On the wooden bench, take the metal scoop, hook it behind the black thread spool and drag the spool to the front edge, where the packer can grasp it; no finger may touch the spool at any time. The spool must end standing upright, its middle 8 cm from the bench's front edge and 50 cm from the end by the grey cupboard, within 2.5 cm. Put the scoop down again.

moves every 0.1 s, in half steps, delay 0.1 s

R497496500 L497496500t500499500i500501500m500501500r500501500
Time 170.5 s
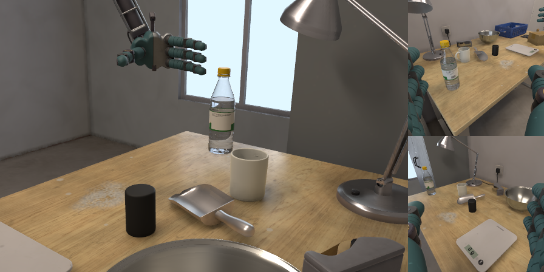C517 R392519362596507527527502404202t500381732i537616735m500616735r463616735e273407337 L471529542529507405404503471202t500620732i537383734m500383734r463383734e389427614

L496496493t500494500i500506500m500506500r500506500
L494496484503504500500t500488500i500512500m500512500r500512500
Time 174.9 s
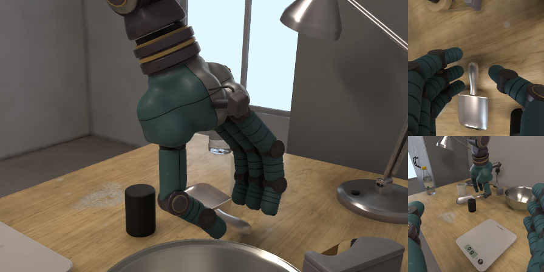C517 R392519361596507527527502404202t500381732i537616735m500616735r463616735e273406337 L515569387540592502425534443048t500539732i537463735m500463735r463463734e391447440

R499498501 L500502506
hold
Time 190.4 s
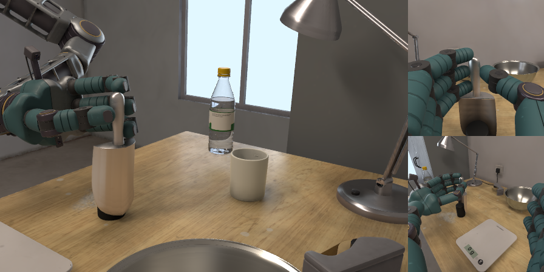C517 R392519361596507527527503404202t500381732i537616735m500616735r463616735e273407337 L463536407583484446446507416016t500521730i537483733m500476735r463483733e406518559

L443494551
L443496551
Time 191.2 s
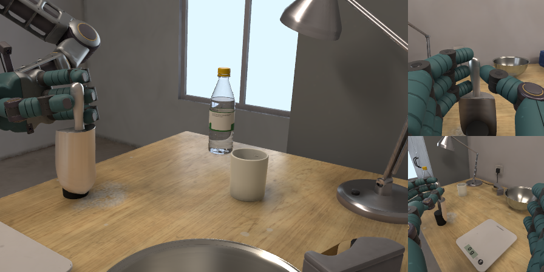C517 R392519361596507527527502404202t500381732i537616735m500616735r463616735e273407337 L442536426582484446446507416016t500521730i537483733m500476735r463483733e398520576

L488496514
hold
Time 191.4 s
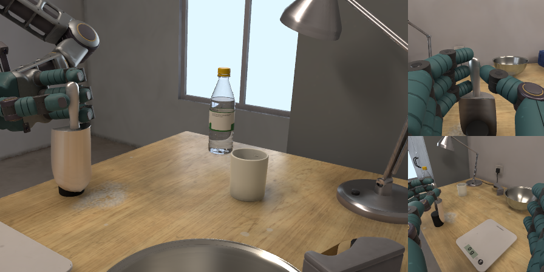C517 R392519361596507527527502404202t500381732i537616735m500616735r463616735e273407337 L439536428582484446446507416016t500521730i537483733m500476735r463483733e397520578

hold
Lt500478491m500521492
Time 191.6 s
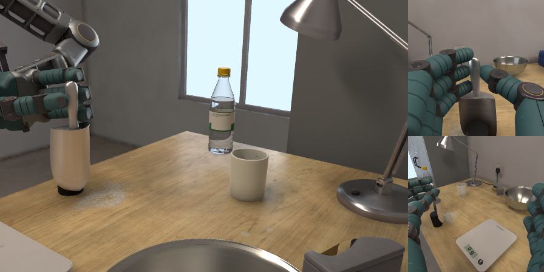C517 R392519361596507527527502404202t500381732i537616735m500616735r463616735e273407337 L439536428583483446446507416016t500521730i537483733m500476735r463483733e397520578

hold
hold
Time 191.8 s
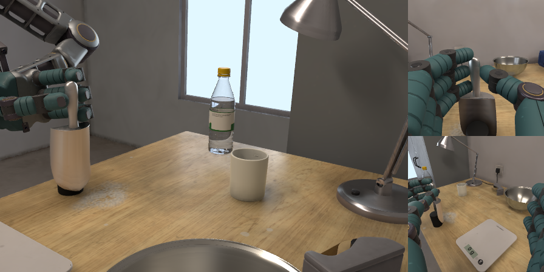C517 R392519361596507527527502404202t500381732i537616735m500616735r463616735e273407337 L439536428583483446446507416017t500521731i537483733m500476735r463483733e397520578

L501494499
L506490495
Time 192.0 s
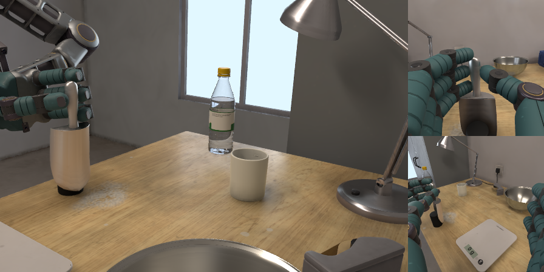C517 R392519361596507527527502404202t500381732i537616735m500616735r463616735e273407337 L439536428583483446446507416017t500521731i537484733m500477735r463483733e397520578

L516474488503500503500e509492495
L524458481507500505500
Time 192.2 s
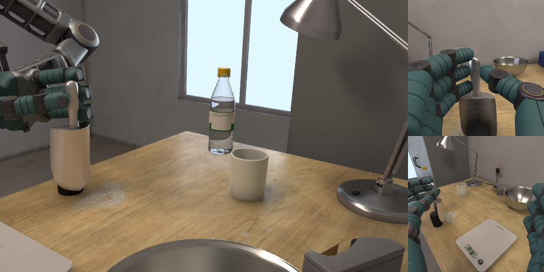C517 R392519362596507527527502404202t500381732i537616735m500616735r463616735e273407337 L439536428583483446446507416017t500521731i537484733m500477735r463483733e397520577

L531436478511500509500
L537428472518500514500
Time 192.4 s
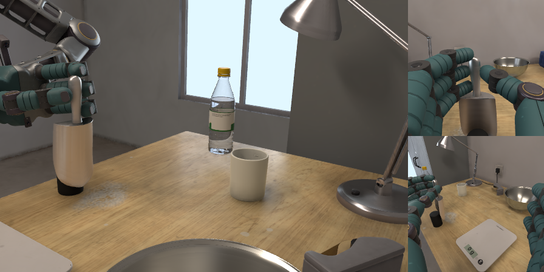C517 R392519361596507527527502404202t500381732i537616735m500616735r463616735e273407337 L442532425583486446446508416017t500521731i537484733m500477735r463483733e399518577

L544440468523502517500
L553468469526502520500
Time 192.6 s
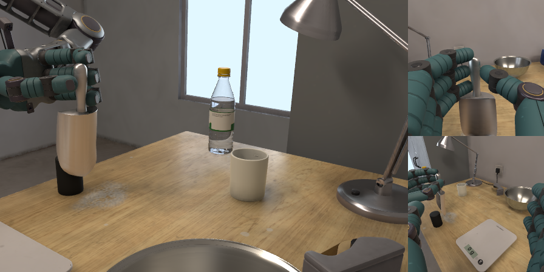C517 R392519362596507527527502404202t500381732i537616735m500616735r463616735e273407337 L447524422583495445446511417017t500521731i537484733m500477735r463483733e407508574

L561500469528502523500
L570524470531502523500
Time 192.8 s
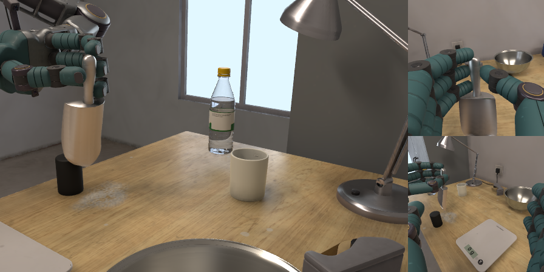C517 R392519361596507527527502404202t500381732i537616735m500616735r463616735e273407337 L451523419583504445445514418017t500521731i537484733m500477735r463483733e409504573

L574536469533500524500
L575540467533500524500e545416449
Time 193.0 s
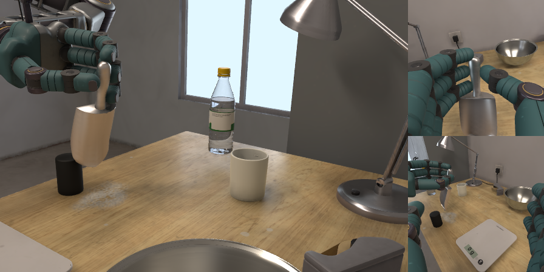C517 R392519362596507527527502404202t500381732i537616735m500616735r463616735e273407337 L458525416582517445443518420017t500521731i537484733m500477735r463483733e415495570

L574538466534502526500e541414444
L574540469534502526500
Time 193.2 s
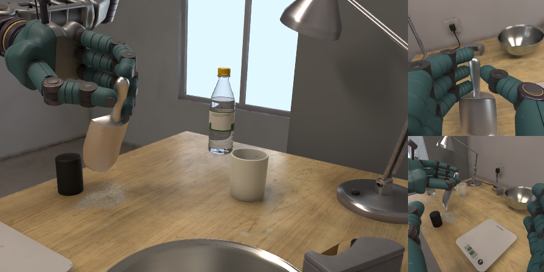C517 R392519361596507527527502404202t500381732i537616735m500616735r463616735e273407337 L468532411579533449440523423017t500521731i537484733m500477735r463483733e421482562

L575538470532502527500
L577538469532500527500e531416421
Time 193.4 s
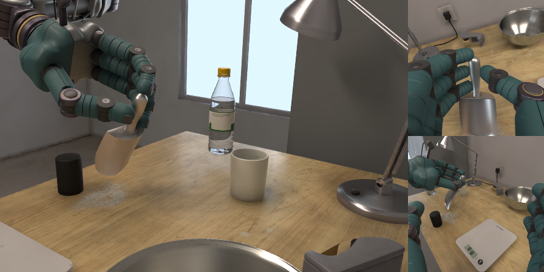C517 R392519361596507527527502404202t500381732i537616735m500616735r463616735e273407337 L474536408576543452438526426017t500521731i537484733m500477735r463483733e423478558

L578536467532500527500e526424409
L577538466534502526500e520438399
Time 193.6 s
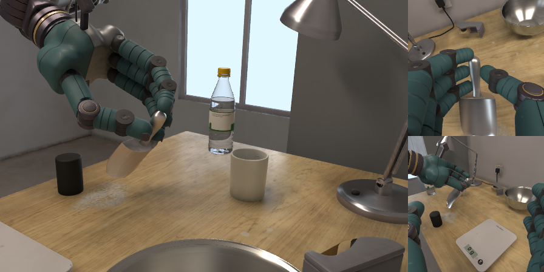C517 R392519361596507527527502404202t500381732i537616735m500616735r463616735e273407337 L483542404570558459435529430017t500521731i537484733m500477735r463483733e428466546

L577538466534502526500e513452392
L577536466533500524500e508466380
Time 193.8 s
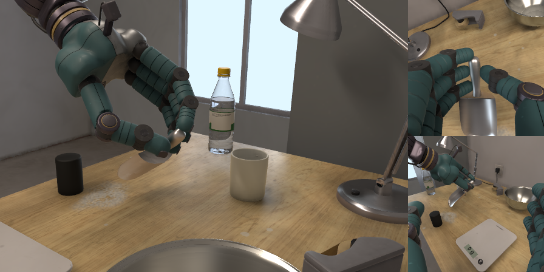C517 R392519362596507527527503404202t500381732i537616735m500616735r463616735e273407337 L489546402566566464433531433017t500521731i537484733m500477735r463483733e429463541

L571540468530500524500e501486375
R497498503 L567538472528500523500e493504375
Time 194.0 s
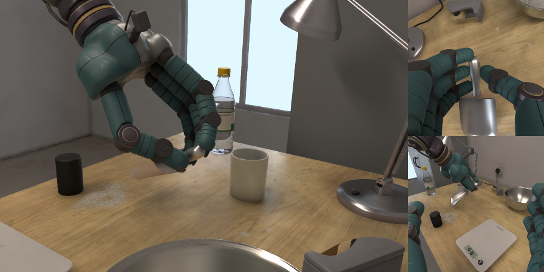C517 R392519361596507527527502404202t500381732i537616735m500616735r463616735e273407337 L497550398559576472429532437017t500521731i537484733m500477735r463483733e430458529

L559536476527500519500e484512374
L548552481526500517500e476530371
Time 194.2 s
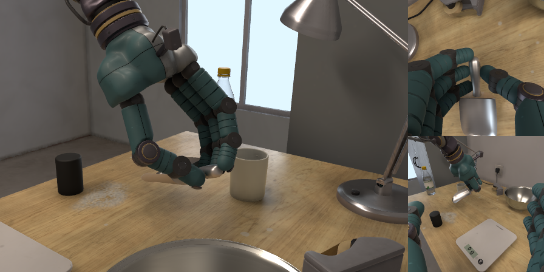C517 R392519361596507527527502404202t500381732i537616735m500616735r463616735e273407337 L504555395552583480426531440017t500521731i537484733m500477735r463483733e429458517

L532564488522500513500e473546380
L520564495518500508500
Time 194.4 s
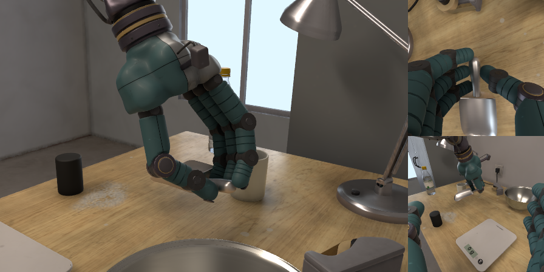C517 R392519361596507527527503404202t500381732i537616735m500616735r463616735e273407337 L508561392544589487423531444017t500521731i537484733m500477735r463483733e427460504

L505560503511500503500
L504546507507498499500
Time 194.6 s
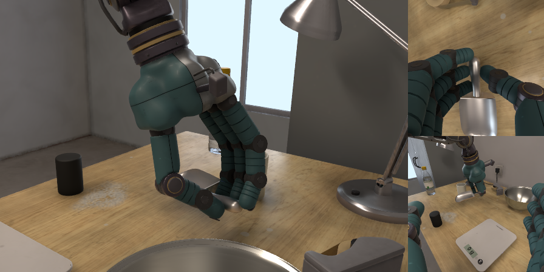C517 R392519361596507527527503404202t500381732i537616735m500616735r463616735e273407337 L511569391539592494421530447017t500521731i537484733m500477735r463483733e423466491

L502528509503498497500
L500514506
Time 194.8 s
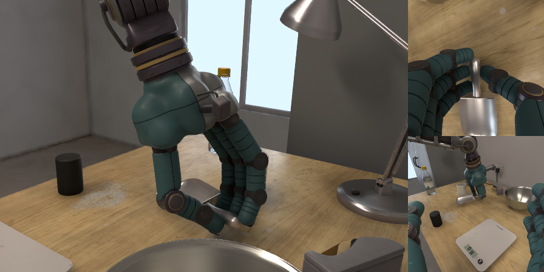C517 R392519361596507527527503404202t500381732i537616735m500616735r463616735e273407337 L511573391538592496421531447017t500521731i537484733m500477735r463483733e423467489

L500504506
hold
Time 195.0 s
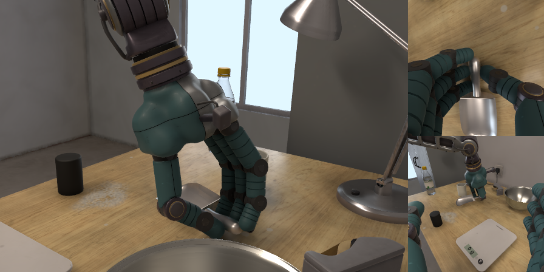C517 R392519361596507527527503404202t500381732i537616735m500616735r463616735e273407337 L511575391539592496421531447017t500521731i537484733m500477735r463483733e422468489

hold
Lt500477490i500508497m500521491r500511496
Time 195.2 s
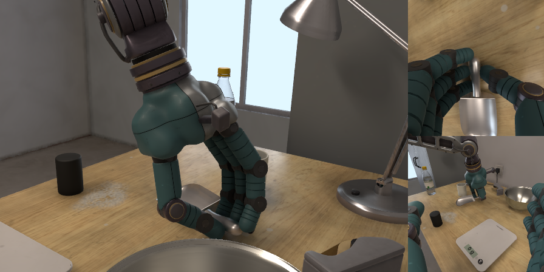C517 R392519361596507527527503404202t500381732i537616735m500616735r463616735e273407337 L511575391539592496422532447016t500521731i537484733m500477735r463483733e422469489

hold
hold
L500496506
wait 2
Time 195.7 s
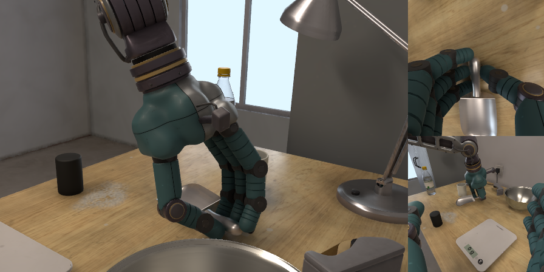C517 R392519361596507527527503404202t500381732i537616735m500616735r463616735e273407337 L511575392539592497422532447016t500521731i537484733m500477735r463483733e422469489

hold
Lt500483493i500506498m500516494r500509497
Lt500494498i500502499m500506498r500503499
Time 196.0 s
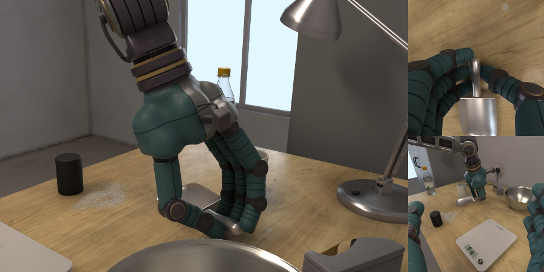C517 R392519361596507527527503404202t500381732i537616735m500616735r463616735e273407337 L511575392539592496422532447017t500522731i537484733m500477735r463483733e422469489

Lt500501500i500499500m500499500r500499500
Lt500501500i500499500m500499500r500499500
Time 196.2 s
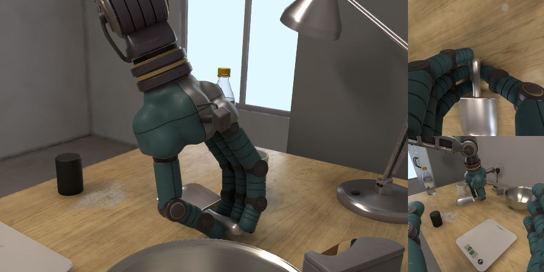C517 R392519361596507527527503404202t500381732i537616735m500616735r463616735e273407337 L511575392539592497422532447019t500523731i537483733m500476735r463482733e422469489

Lt500502500i500498500m500498500r500498500
Lt500502500i500497500m500498500r500498500
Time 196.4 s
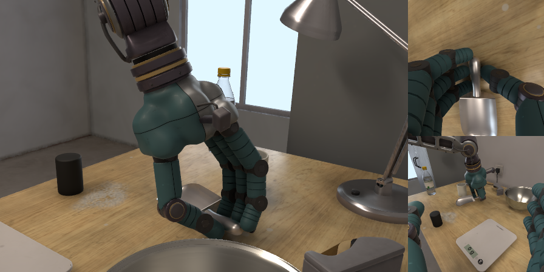C517 R392519361596507527527503404202t500381732i537616735m500616735r463616735e273407337 L511575392539592497422532447021t500524731i537482733m500474735r463481734e422469489

Lt500505500i500494500m500496499r500494500
Lt500507500i500493501r500493500
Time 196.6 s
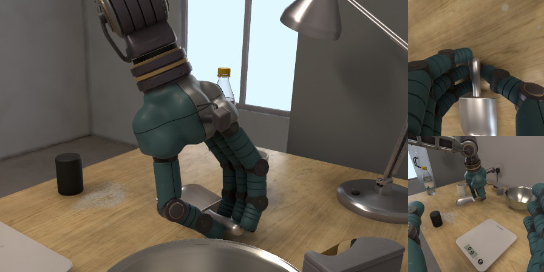C517 R392519361596507527527503404202t500381732i537616735m500616735r463616735e273407337 L511575392539592496422532447024t500525731i537480733m500473735r463479733e422469489

Lt500507501i500494502m500499500r500494501
Lt500507501i500496501r500496501
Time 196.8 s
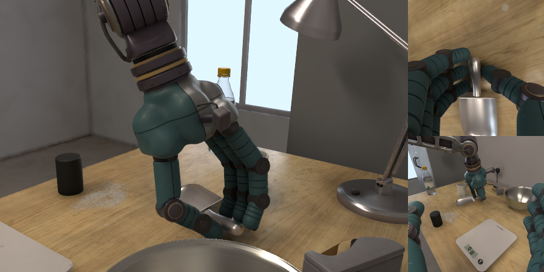C517 R392519361596507527527503404202t500381732i537616735m500616735r463616735e273407337 L511575392539592497422532447028t500527731i537476733m500471734r463475734e422469489

Lt500506501
L496494501t500506501i500498500m500501500
L496490501
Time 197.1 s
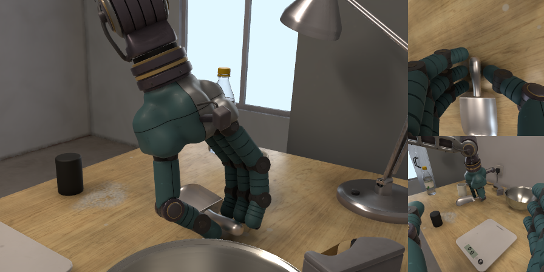C517 R392519361596507527527503404202t500381732i537616735m500616735r463616735e273407337 L511575392539592496422532447030t500530731i537474734m500472735r463473734e422468489

L492476500
L490460498t500505501i500495500m500496500r500495500
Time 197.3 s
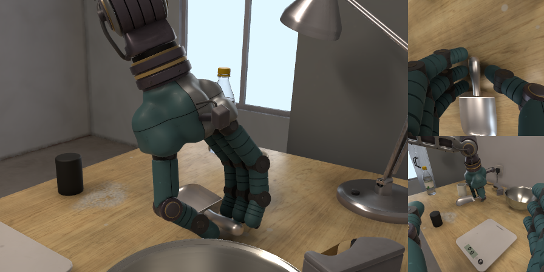C517 R392519361596507527527503404202t500381732i537616735m500616735r463616735e273407337 L511574392539592497422532447033t500533732i537473734m500472735r463473734e423467490

L485440498t500507500i500490500m500491500r500490500
L479426500t500512500i500485500m500485500r500485500
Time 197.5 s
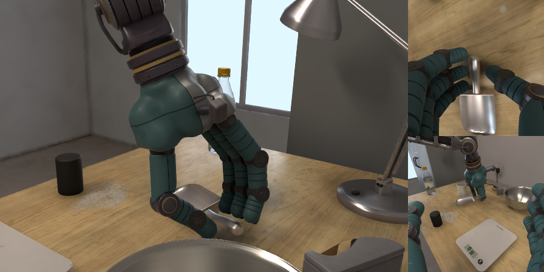C517 R392519361596507527527503404202t500381732i537616735m500616735r463616735e273407337 L510570391540592496422532447037t500535732i537470734m500470735r463471734e423464491

L473412503t500511500i500486500m500486500r500486500e507462510
L469406504t500508500
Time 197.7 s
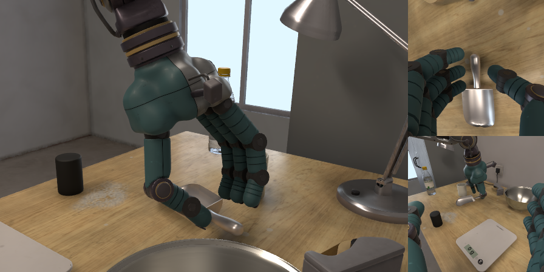C517 R392519361596507527527503404202t500381732i537616735m500616735r463616735e273407337 L507562391540591496422532447052t500542732i537461734m500461735r463461734e425459494

L470410505
L473420503
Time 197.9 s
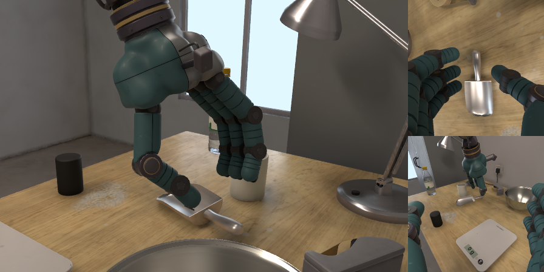C517 R392519361596507527527503404202t500381732i537616735m500616735r463616735e273407337 L504553391541591496422532447063t500547732i537455734m500455735r463456734e426454497

L480442502
L487464504
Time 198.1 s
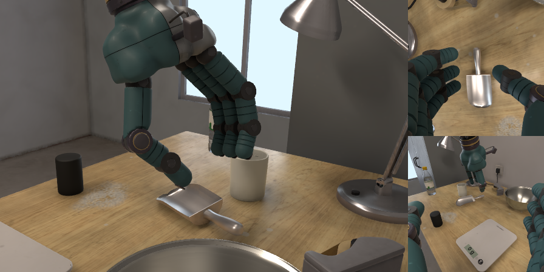C517 R392519361596507527527503404202t500381732i537616735m500616735r463616735e273407337 L501545391541591496422532447065t500547732i537455734m500455735r463455734e426450498

L496484504
hold
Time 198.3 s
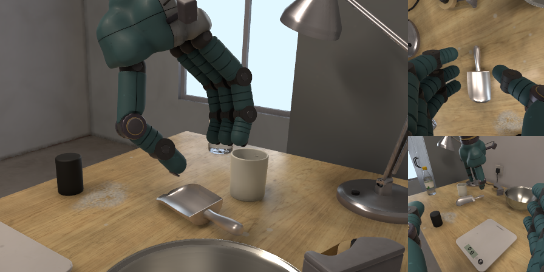C517 R392519361596507527527503404202t500381732i537616735m500616735r463616735e273407337 L500543391540591496422532447065t500548732i537455734m500455735r463455734e426449498

hold
L500496503
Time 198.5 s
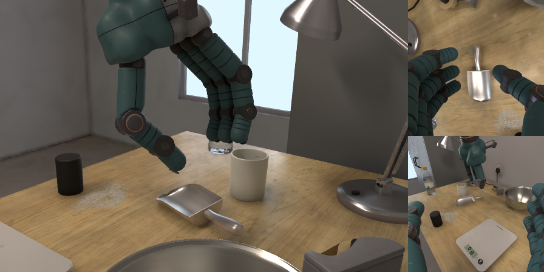C517 R392519361596507527527503404202t500381732i537616735m500616735r463616735e273407337 L500543391540592496422532447065t500548732i537455734m500455735r463455734e426449498

hold
hold
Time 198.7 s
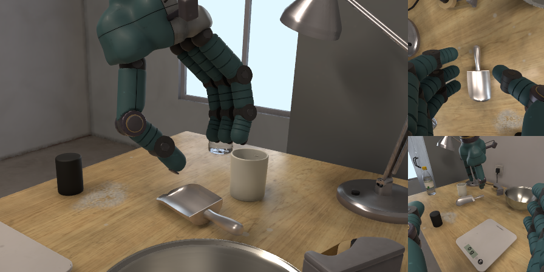C517 R392519361596507527527503404202t500381732i537616735m500616735r463616735e273407337 L500543391539592496422532447065t500548732i537455734m500455735r463455734e426448497

hold
hold
